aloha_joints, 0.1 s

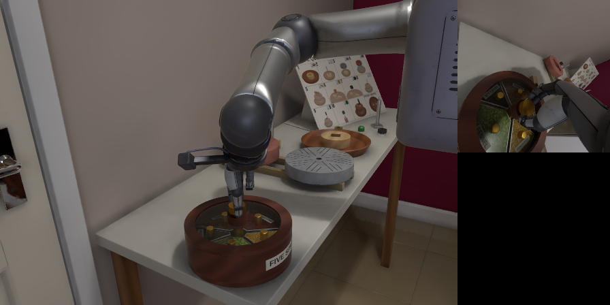R joints 87 -4 74 103 -108 -111 161, 353 93 101, 0 0 -100, 59 -80 0, 34, tips 12 16 105, 20 63 106, 5 63 105, -8 34 52. Torso joints 732. Base. Camera 30 567 418, 54 -76 -36, -83 -56 -5
[1.519, -0.067, 1.293, 1.802, -1.891, -1.933, 2.816, 0.43, 0.012, 0.016, 0.105, 0.020, 0.063, 0.106, 0.005, 0.063, 0.105, -0.008, 0.034, 0.052, 0.732, 0.000, 0.000, 0.000]

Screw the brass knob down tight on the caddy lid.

[1.533, -0.060, 1.280, 1.825, -1.908, -1.911, 2.781, 0.43, 0.013, 0.017, 0.105, 0.020, 0.063, 0.105, 0.005, 0.063, 0.105, -0.008, 0.034, 0.055, 0.732, 0.000, 0.000, 0.000]
